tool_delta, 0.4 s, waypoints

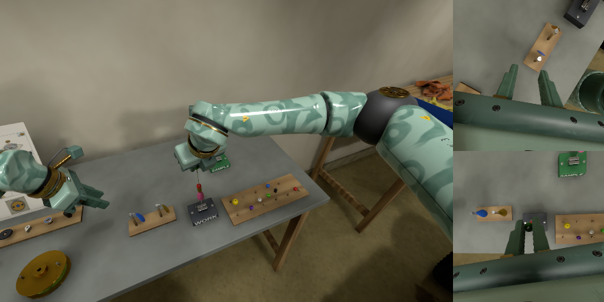R -82 384 378, -25 89 38, 83 0 55, 14. L -345 458 321, 33 89 31, 68 0 -73, 35. Base. Camera 1464, 0 66 75, 100 0 0

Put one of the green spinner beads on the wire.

R474500552500500500495 L500500500 B500500500
